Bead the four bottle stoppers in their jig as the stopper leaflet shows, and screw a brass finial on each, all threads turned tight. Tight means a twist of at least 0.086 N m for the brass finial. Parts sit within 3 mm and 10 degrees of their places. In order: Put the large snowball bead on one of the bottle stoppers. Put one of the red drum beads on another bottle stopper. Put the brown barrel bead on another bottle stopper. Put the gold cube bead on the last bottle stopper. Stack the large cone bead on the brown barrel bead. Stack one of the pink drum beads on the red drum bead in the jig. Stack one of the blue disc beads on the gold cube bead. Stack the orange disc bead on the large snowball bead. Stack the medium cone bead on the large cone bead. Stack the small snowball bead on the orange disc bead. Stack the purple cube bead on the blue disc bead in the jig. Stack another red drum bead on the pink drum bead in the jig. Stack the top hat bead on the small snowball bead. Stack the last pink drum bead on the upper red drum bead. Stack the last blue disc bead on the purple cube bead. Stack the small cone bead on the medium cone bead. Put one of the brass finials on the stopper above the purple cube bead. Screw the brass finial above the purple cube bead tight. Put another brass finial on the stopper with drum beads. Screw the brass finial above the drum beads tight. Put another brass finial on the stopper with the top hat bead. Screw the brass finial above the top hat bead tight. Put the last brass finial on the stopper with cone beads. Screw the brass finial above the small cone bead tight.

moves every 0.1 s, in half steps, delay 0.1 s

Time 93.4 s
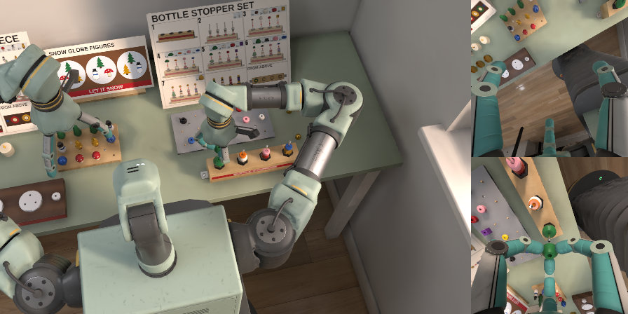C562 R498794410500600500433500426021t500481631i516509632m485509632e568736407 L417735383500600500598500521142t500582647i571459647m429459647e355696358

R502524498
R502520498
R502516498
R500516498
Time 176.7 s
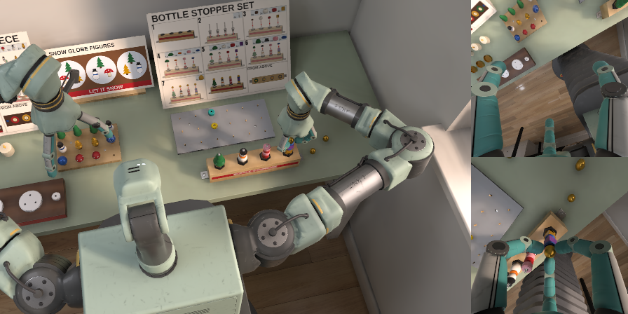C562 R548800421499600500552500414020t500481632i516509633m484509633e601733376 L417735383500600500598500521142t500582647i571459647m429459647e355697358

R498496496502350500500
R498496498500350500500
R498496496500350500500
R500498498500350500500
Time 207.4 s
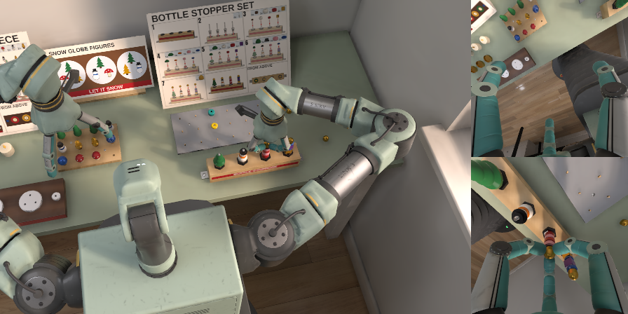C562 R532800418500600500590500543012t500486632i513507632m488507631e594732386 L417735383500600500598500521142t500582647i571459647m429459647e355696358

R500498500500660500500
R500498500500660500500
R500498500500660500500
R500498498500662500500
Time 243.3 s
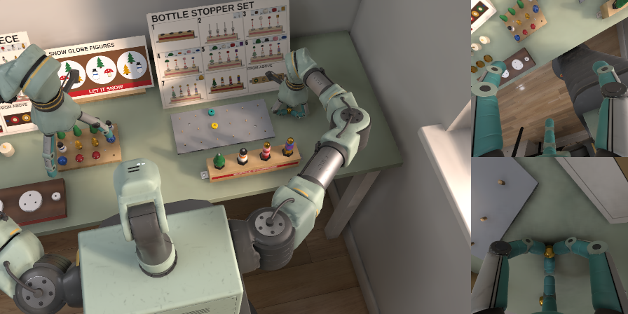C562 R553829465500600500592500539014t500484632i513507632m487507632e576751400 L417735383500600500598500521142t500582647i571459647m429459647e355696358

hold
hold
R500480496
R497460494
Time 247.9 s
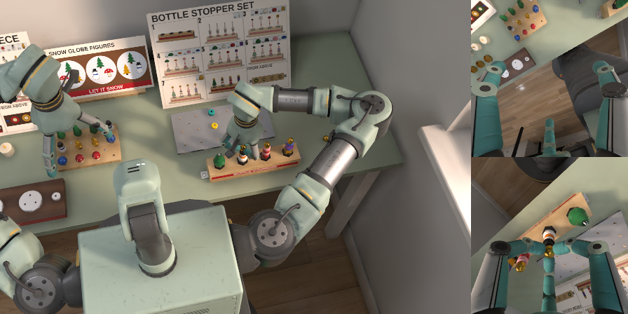C562 R515799414500600500444500583014t500484632i513507631m488507632e582731397 L417735383500600500598500521142t500582647i571459647m429459647e355696358

hold
hold
R500500496500548500500t500504498i496497498m504497497
R500500498500598500500m505497497
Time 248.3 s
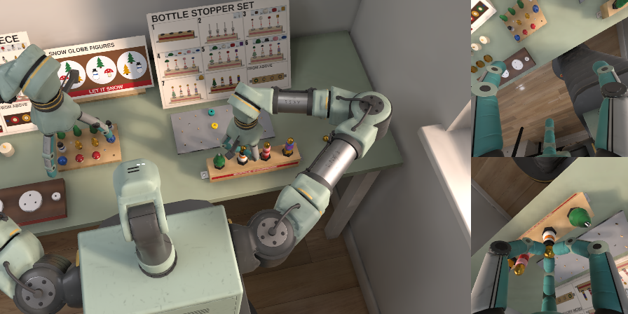C562 R515800414500600500444500583013t500484632i513507631m488507632e582732397 L417735383500600500598500521142t500582647i571459647m429459647e355696358

R500498498500640500500
R498498498500656500500t500505497i494496497m505496496
R498498498500662500500i493496496m506495496
R500498498500662500500t500506496m507495495
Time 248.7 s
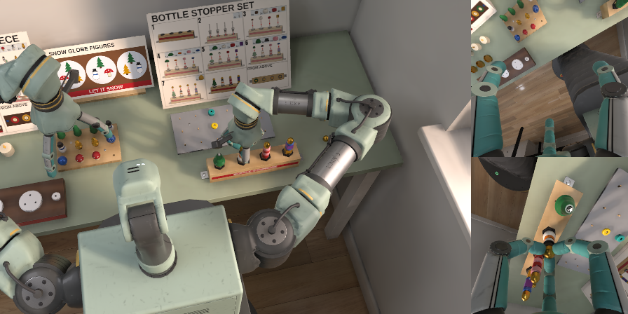C562 R515800414500600500502500600013t500485632i513506631m488507632e583735397 L417735383500600500598500521142t500582647i571459647m429459647e355696358

R500498500500662500500
R500498500500660500500
R500498500500660500500t500506497i493496496
R500498498500660500500
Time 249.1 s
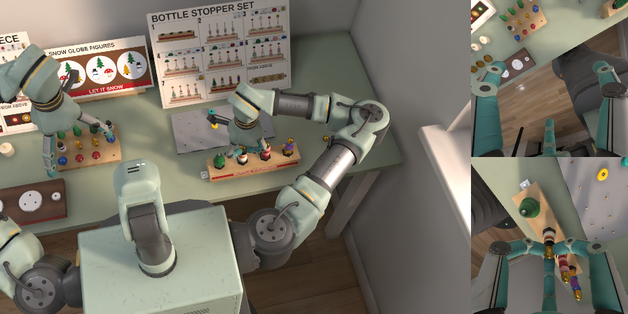C562 R515800414499600500580501561013t500485632i513506631m488507632e583740397 L417735383500600500598500521142t500582647i571459647m429459647e355696358

R500498498500662498500
R500498498500662498500
R500498498500662498500
R500498498500660500500
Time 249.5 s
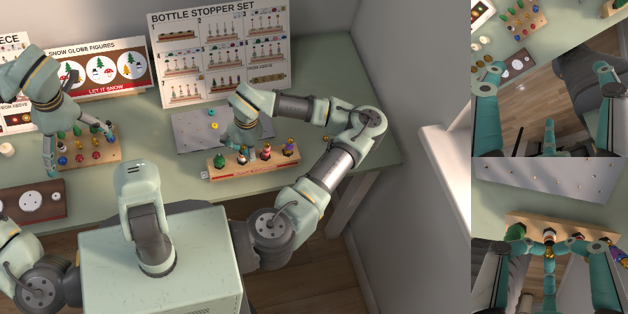C562 R515800414500600500597500476013t500485632i513506631m488507632e583745396 L417735383500600500598500521142t500582647i571459647m429459647e355696358

R500498498500660500500e492542499
R500498498500660500500
R500500498500662500500
R500500496500662500500
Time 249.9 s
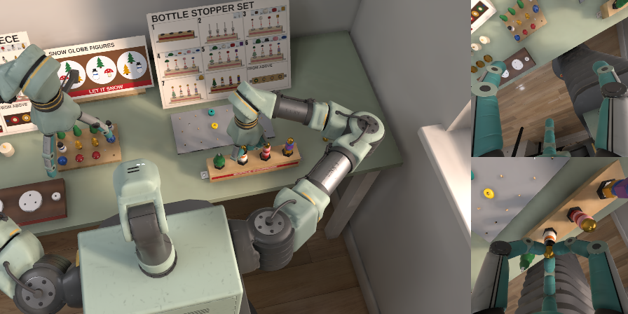C562 R515800415500600500542500409013t500485632i513506631m488507632e582751396 L417735383500600500598500521142t500582647i571459647m429459647e355697358

R500498496500660498500
R500498496500660498500m506494496
R500498498500660498500e486550497
R500498498500660500500
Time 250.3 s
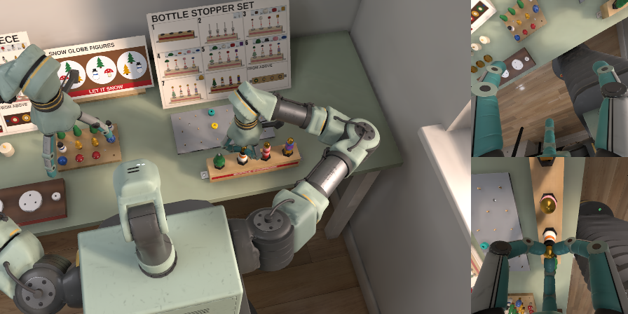C562 R515800414500600500456500410013t500485632i513506631m488507632e581757395 L417735383500600500598500521142t500582647i571459647m429459647e355697358

R500498496500656500500e486538497
R500500496500652500500e492518499
R498500496500648500500e492504503
R498498498500648500500
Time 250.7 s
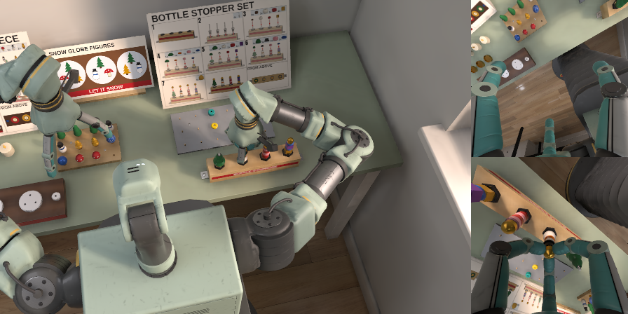C562 R515800414500600500403500477013t500485632i513506631m488506632e579763395 L417735383500600500598500521142t500582647i571459647m429459647e355696358

R500498498500646500500e492512501
R500498498500646500500
R500498498500622500500t500503498i496498498m504497497
R500496498500572500500t500501500i499500500m501500500e496502502
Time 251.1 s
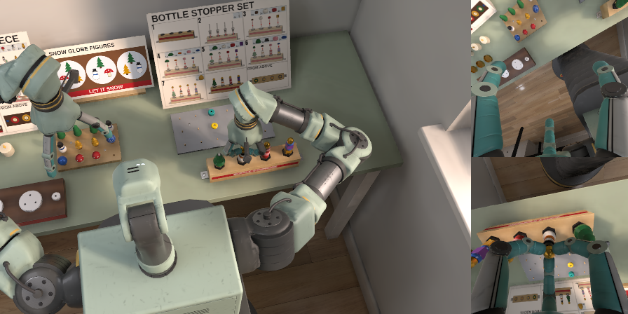C562 R515800414500600500417500555013t500485632i513506631m488506632e578765395 L417735383500600500598500521142t500582647i571459647m429459647e355697358

R500494500500502500500t500499500i501501500m499501500e506474505
R500496500500432500500t500497500i502501500m498501500e515454507
R500496498500382500500
R500496498500354500500
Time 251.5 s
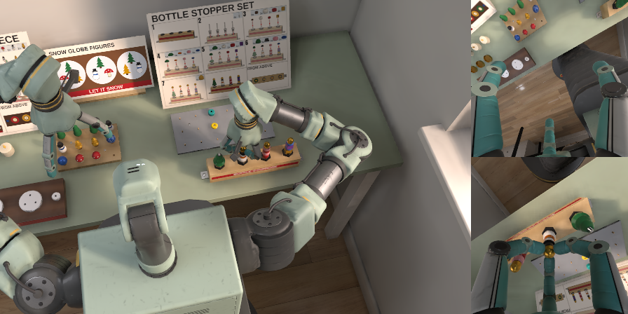C562 R515800414500600500428500570017t500483632i514508632m486508633e579763395 L417735383500600500598500521142t500582647i571459647m429459647e355696358

R500496496500344500500
R500496498500342500500m498501500
R500498498500342500500
R500498498500342500500
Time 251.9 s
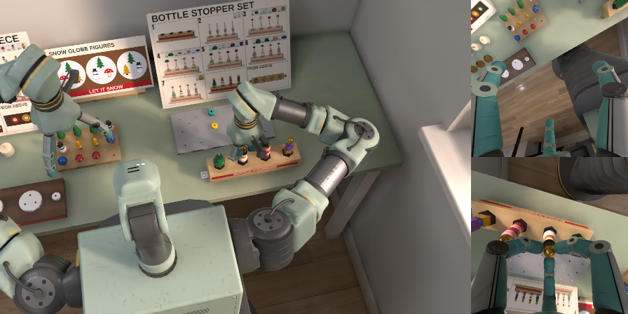C562 R515800414500600500400500494019t500482632i515508632m485508632e581755396 L417735383500600500598500521142t500582647i571459647m429459647e355696358

R500498498500342500500
R500496498500342500500
R500496498500342502500
R500496498500342502500
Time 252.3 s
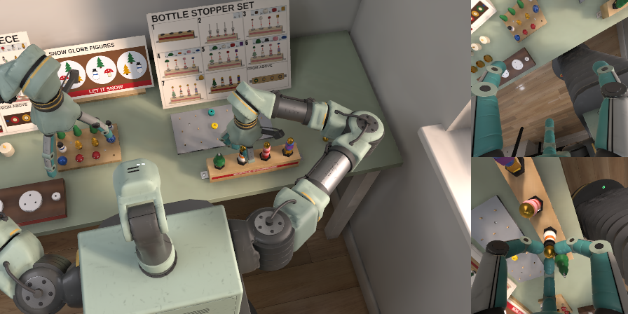C562 R515800414501600500441500419020t500481632i515508632m484509633e582749396 L417735383500600500598500521142t500582647i571459647m429459647e355696358

R500498496500342500500
R500498498500342500500
R500498498500342500500
R500496498500342500500
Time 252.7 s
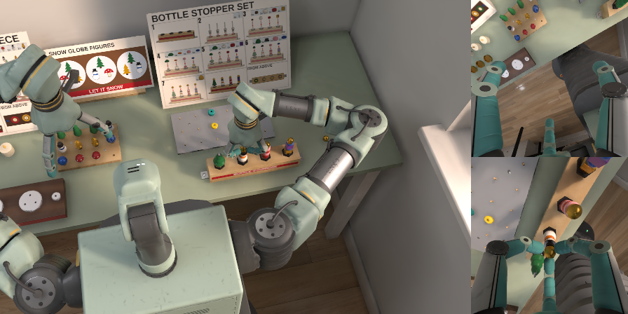C562 R515800414500600500525500403020t500481632i515508632m484509633e583743397 L417735383500600500598500521142t500582647i571459647m429459647e355696358

R500496498500342500500i501501500
R500496496500342500500i501501501
R500498498500342500500
R500498498500342502500m500501500
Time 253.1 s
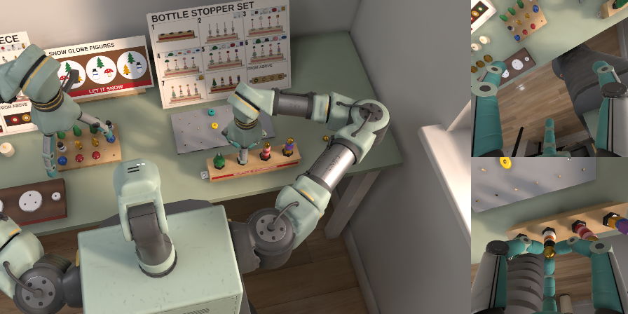C562 R515800414500600500590500457020t500481632i516508632m484509633e583738397 L417735383500600500598500521142t500582647i571459647m429459647e355696358

R500498498500342502500i500501500
R500496498500342500500
R500496498500342500500
R498498498500342500500
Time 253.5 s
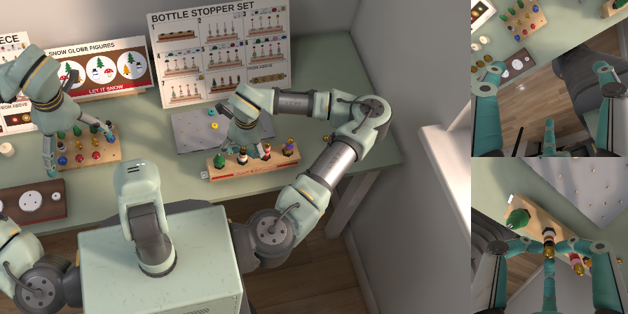C562 R515800414500600500591500542021t500481632i516509632m484509633e583734397 L417735383500600500598500521142t500582647i571459647m429459647e355696358

R498498498500342500500
R500498498500342500500
R500496498500342500500
R500498496500340500500
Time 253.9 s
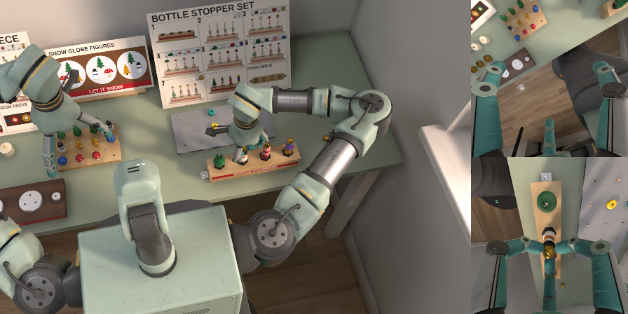C562 R515800414500600500525500597021t500481632i516509632m484510633e582729397 L417735383500600500598500521142t500582647i571459647m429459647e355696358

R500496498500362500500t500505500i496497500m504497500
R500498498500410500500
R500496498500456500500t500504500i496497500m504497500
Rt500500499i499499499m502499499
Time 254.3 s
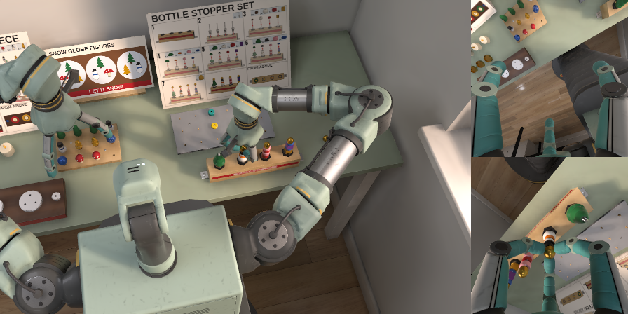C562 R515800414500600500450500587015t500485632i514508633m486508633e582726397 L417735383500600500598500521142t500582647i571459647m429459647e355696358

Rt500502498i496497496m505498496
Rt500505496i492496494m508496494
Rt500506496i491496494m509495494
Ri492496495
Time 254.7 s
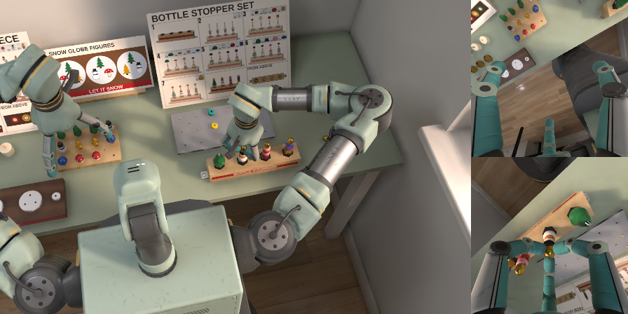C562 R515800414500600500445500583014t500485632i513507632m487507632e582725397 L417735383500600500598500521142t500582647i571459647m429459647e355696358

Rm508496495
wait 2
R498498498500550500500
R498498498500598500500
R500498498500640500500
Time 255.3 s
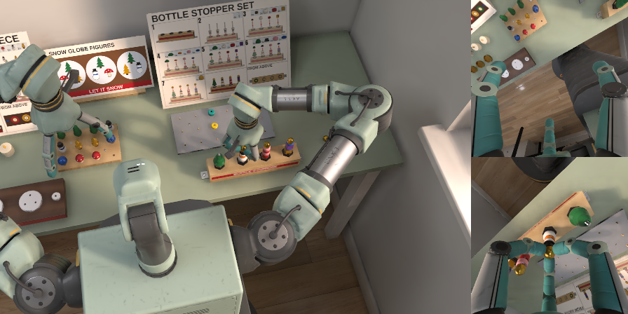C562 R515800414500600500448500585013t500485631i513507632m487507632e582726397 L417735383500600500598500521142t500582647i571459647m429459647e355696358

R500496498500656500500
R500496498500660500500
R500498496500660500500
R500498496500660500500
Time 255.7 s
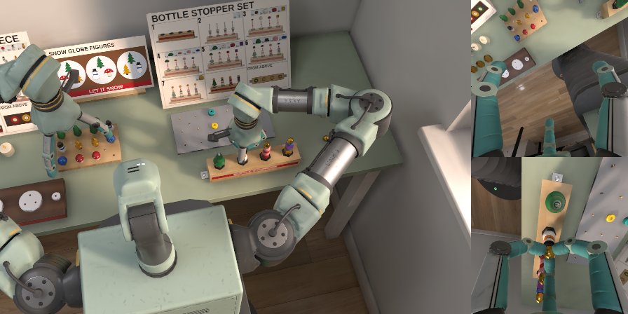C562 R515800414500600500526500597013t500485631i513507632m488507632e582730397 L417735383500600500598500521142t500582647i571459647m429459647e355696358

R500496498500662500500
R500496498500662500500
R500496498500662500500
R500498498500660500500e500522500
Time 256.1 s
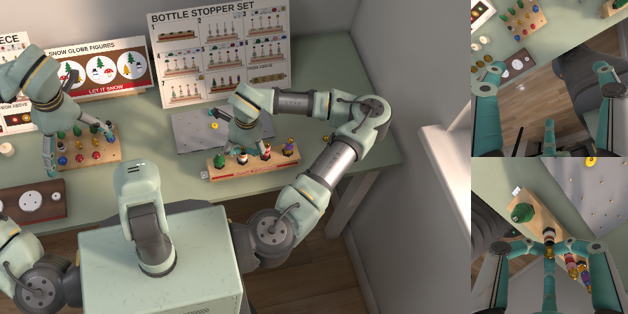C562 R515800414500600500592501540013t500485631i513507632m488507632e583735397 L417735383500600500598500521142t500582647i571459647m429459647e355696358

R500498498500660498500
R498496498500660498500
R498496496500662498500
R498496498502662500500
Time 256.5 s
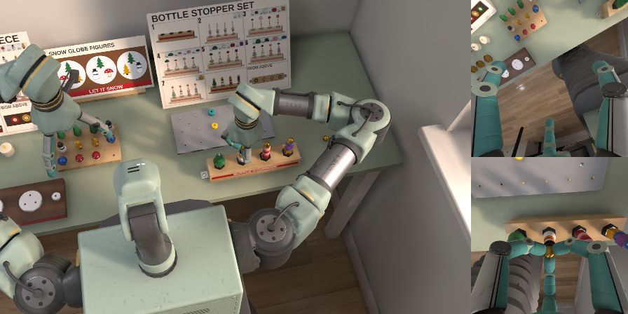C562 R515800414500600500589500454013t500485631i513507632m488507632e583739397 L417735383500600500598500521142t500582647i571459647m429459647e355696358

R500498498502662500500
R500498498500660500500
R500498498500660500500
R500496498500660500500
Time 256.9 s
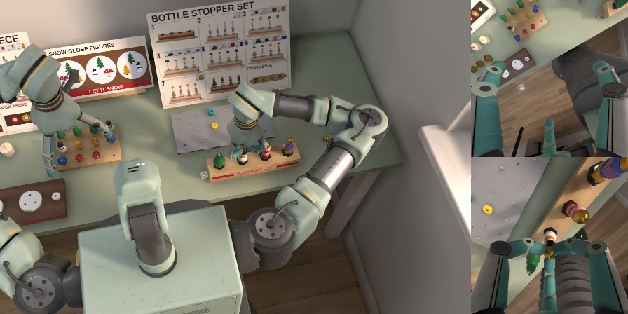C562 R515800414500600500519500402013t500485631i513507632m488507632e583744396 L417735383500600500598500521142t500582647i571459647m429459647e355696358

R500496498500662500500
R500498498500662500500
R500498496500662500500
R498498496500660500500
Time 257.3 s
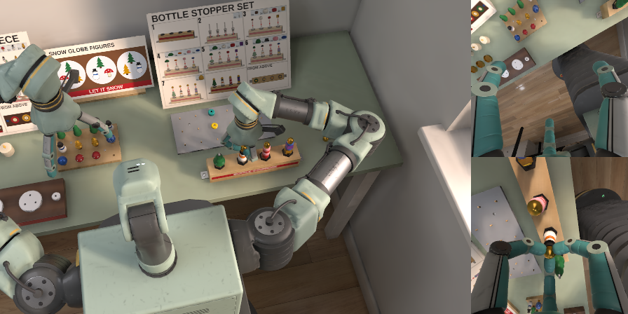C562 R515800415500600500436500424013t500485631i513507632m488507632e582750396 L417735383500600500598500521142t500582647i571459647m429459647e355696358

R498496496500660500500
R498496498498660500500m507495495
R500496498498660500500
R500498498500662500500
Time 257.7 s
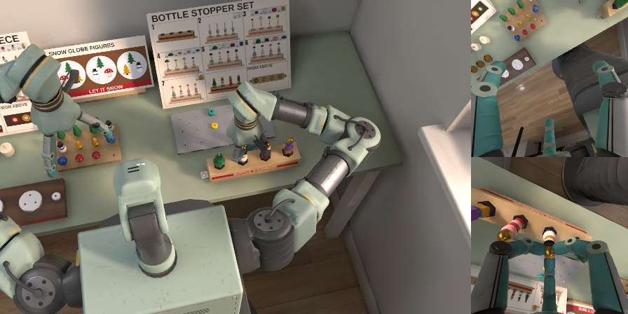C562 R515800414500600500400500502013t500485631i513507632m488507632e581756395 L417735383500600500598500521142t500582647i571459647m429459647e355696358

R500498498500652498500t500504498i494498496m505496496
R500498496500602500500t500501500i498499499m502499499
R500496498500538500500t500499500i501500500m500501500
R500496498500460500500t500498500i502501500m498501500
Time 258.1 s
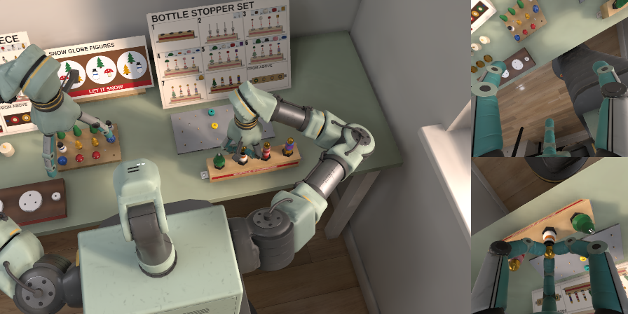C562 R515800414500600500434500575013t500485632i513507632m487507632e579762395 L417735383500600500598500521142t500582647i571459647m429459647e355696358

R500498498500400500500t500498500m498501500
R500498498500362500500
R500498498500348500500
R500496498500344500500
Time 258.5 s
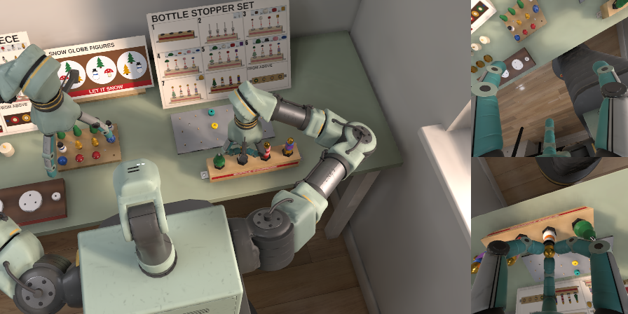C562 R515800414500600499411500546018t500483632i515508632m485508632e580759395 L417735383500600500598500521142t500582647i571459647m429459647e355696358

R500496498500342500500
R500496498500342500500
R500498498500342500500
R500498496500342500500
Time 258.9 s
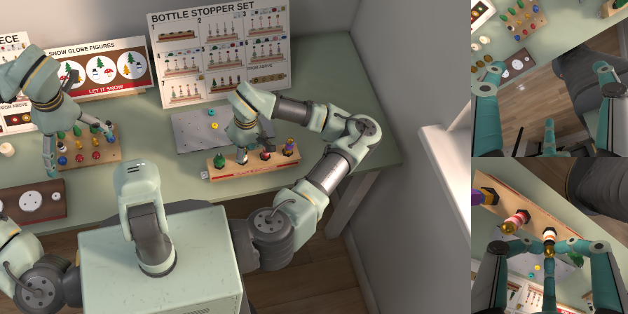C562 R515800414500600500408500461018t500483632i515508632m485508632e582752396 L417735383500600500598500521142t500582647i571459647m429459647e355696358

R500498496500342502500
R500496498500342502500
R500496498500342500500
R500496498500342500500
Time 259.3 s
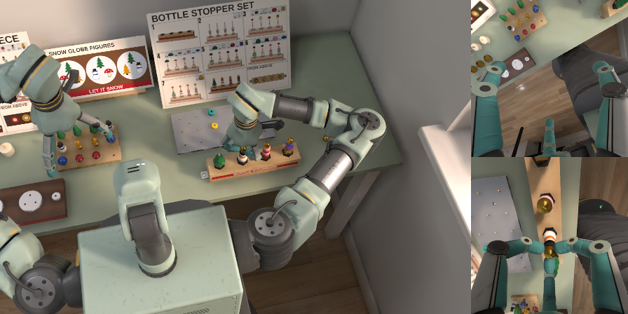C562 R515800414500600500471500404018t500483632i515508632m485508632e583746396 L417735383500600500598500521142t500582647i571459647m429459647e355696358

R500498498500342500500
R500498498500342500500
R500498498500342500500
R500496498500340500500i501500500
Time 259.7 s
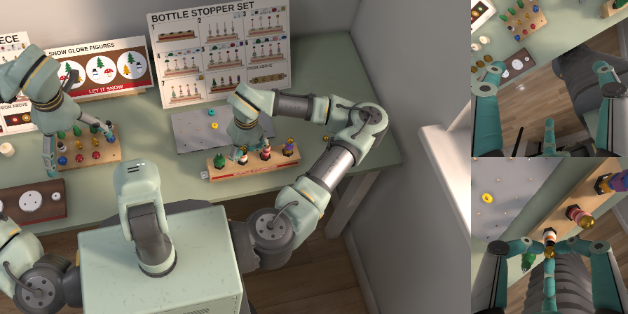C562 R515800414500600500555500417018t500483632i515508632m485508632e583741397 L417735383500600500598500521142t500582647i571459647m429459647e355696358

R500496498500340502500
R500496498500342502500
R500498498500342502500
R498498498500342500500
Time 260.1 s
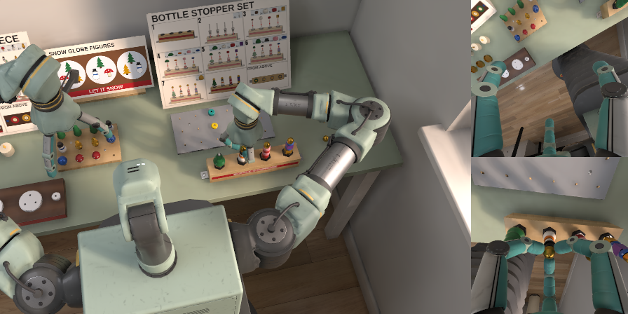C562 R515800414500600500599500490019t500482632i516508632m485508632e583736397 L417735383500600500598500521142t500582647i571459647m429459647e355696358

R498498498500342500500m499501500
R498496498500342500500t500499500i500501500
R500496498500342500500
R500496498500342500500
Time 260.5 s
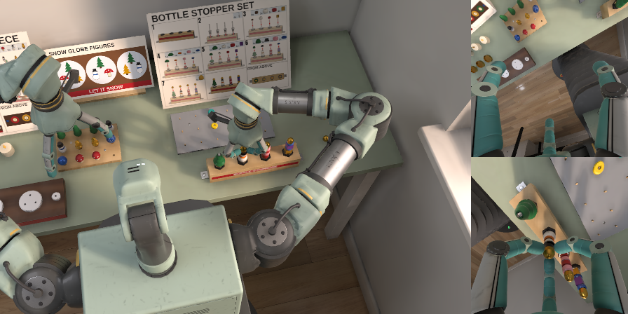C562 R515800414500600500571500570020t500482632i516508632m484509632e582732397 L417735383500600500598500521142t500582647i571459647m429459647e355696358

R500498498500342500500
R500498498500342500500
R500498498500348500500t500504500i497499500m504498500
R500496498500390500500i496498500
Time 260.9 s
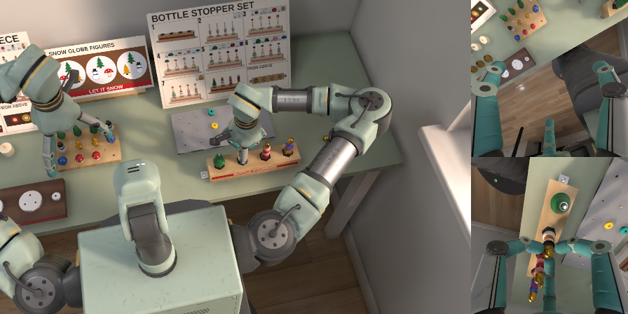C562 R515800414500600500491500600021t500481632i516509632m484509632e582727397 L417735383500600500598500521142t500582647i571459647m429459647e355696358

R500496496500438500500t500504500m504498500
Rt500499500i500500501m500500499
Rt500501499i497498498m504498497
R500498498t500504497i494496495m507496495
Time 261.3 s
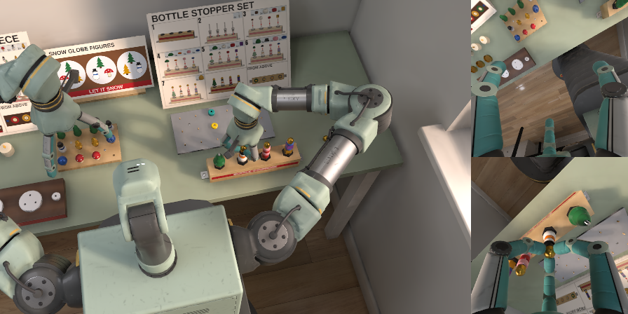C562 R515800414500600500446500584015t500484633i514508633m486508633e581725397 L417735383500600500598500521142t500582647i571459647m429459647e355696358

Rt500507496i491495493m509495494
hold
Rt500505497i492496495
hold
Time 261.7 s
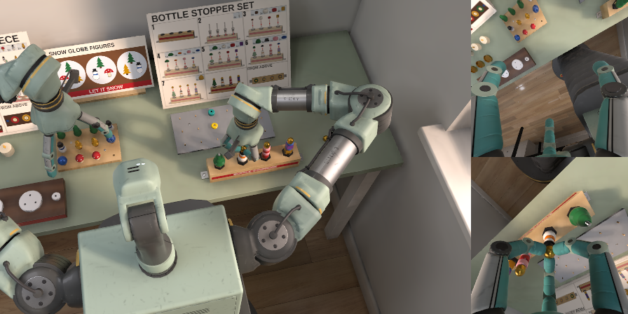C562 R515800414500600500446500584013t500485632i513507632m488507632e581725397 L417735383500600500598500521142t500582647i571459647m429459647e355696358

hold
R498496498500548500500
R498496498500598500500
R500498498500640500500
R500498498500656500500
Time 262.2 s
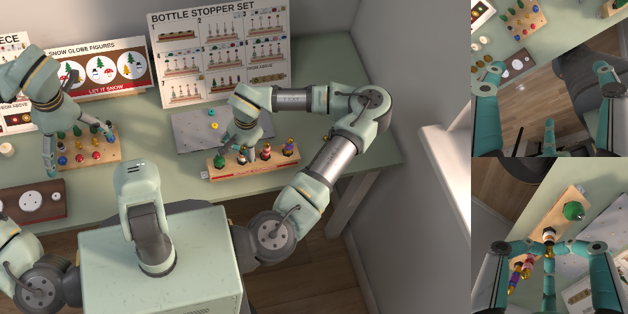C562 R515800414500600499473501596013t500485632i513507632m488507632e581726398 L417735383500600500598500521142t500582647i571459647m429459647e355696358

R500498498500660500500
R500498498500660500500
R500496498500660500500
R500496498502660500500
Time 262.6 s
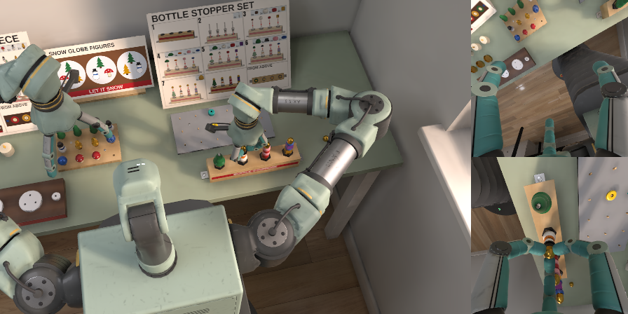C562 R515800414500600499557501582013t500485632i513507632m488507632e582731397 L417735383500600500598500521142t500582647i571459647m429459647e355696358

R500496496500662500500
R500498496500662498500
R500498496500662500500
R500498498500662498500e498522502
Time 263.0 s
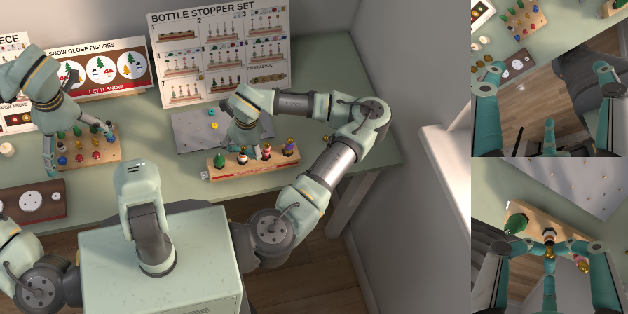C562 R515800414500600500600500507013t500485632i513507632m488507632e583736397 L417735383500600500598500521142t500582647i571459647m429459647e355696358

R500496498500660500500
R500496498500660500500
R498496498500660500500
R498498498500662498500
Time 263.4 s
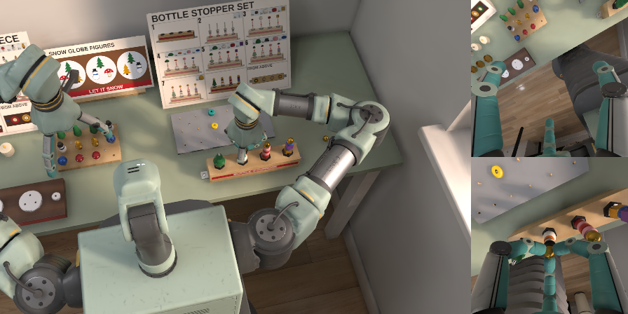C562 R515800414500600500568500427013t500485632i513507632m488507632e583740397 L417735383500600500598500521142t500582647i571459647m429459647e355697358

R498498498500662498500i493495495m507495496
R500498498500662498500
R500498498500660500500
R500498498500660500500
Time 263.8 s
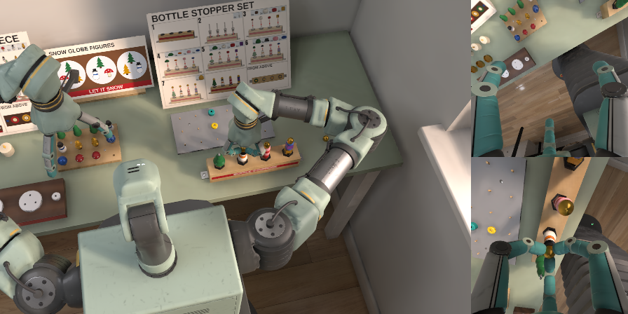C562 R515800414500600500485500401013t500485632i513507632m488507632e583745397 L417735383500600500598500521142t500582647i571459647m429459647e355697358

R500496498500660500500
R500496496500662500500
R500496498500662500500
R500498496500662500500
